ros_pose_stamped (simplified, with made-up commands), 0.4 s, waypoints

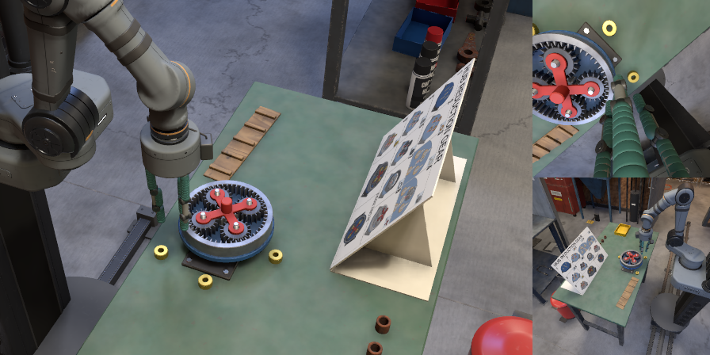R 402 -61 103, 1 -1 -100, -4 -100 1, 39. Base. Camera 858 -919 1135, -22 68 -70, 94 34 3
pose: {position: {x: 0.4025, y: -0.0613, z: 0.1026}, orientation: {x: 1.000, y: -0.019, z: 0.003, w: 0.004}}
gripper: {position: 0.0395}
base: {forward: 0.0000, left: 0.0000, turn_left: 0.000}

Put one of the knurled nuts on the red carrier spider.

pose: {position: {x: 0.3809, y: -0.0834, z: 0.0673}, orientation: {x: 0.998, y: 0.069, z: -0.001, w: 0.006}}
base: {forward: 0.0000, left: 0.0001, turn_left: 0.000}
